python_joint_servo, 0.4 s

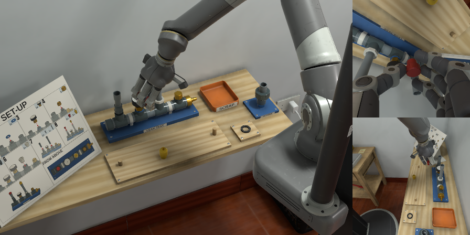R joints 28 47 46 108 -60 31 -66, 654 129 177, 27 20 -94, -29 95 12, 23, tips 0 -21 175, 30 14 176, 0 26 179, -30 13 176. Torso joints 874. Base. Camera -484 941 1395, 56 -46 -68, -64 -77 -1
arm.servo_j([0.484, 0.826, 0.802, 1.878, -1.049, 0.538, -1.149])
arm.gripper.move(0.023)
arm.move_thumb(0.000, -0.021, 0.175)
arm.move_index(0.030, 0.014, 0.176)
arm.move_middle(0.000, 0.026, 0.179)
arm.move_ring(-0.030, 0.013, 0.176)
torso.move(0.874)
base.move(0.000, 0.000, 0.000)

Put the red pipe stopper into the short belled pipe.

arm.servo_j([0.397, 0.931, 0.863, 1.571, -0.990, 0.766, -1.349])
arm.gripper.move(0.009)
arm.move_thumb(0.000, -0.011, 0.172)
arm.move_index(0.030, 0.013, 0.176)
arm.move_middle(0.000, 0.011, 0.175)
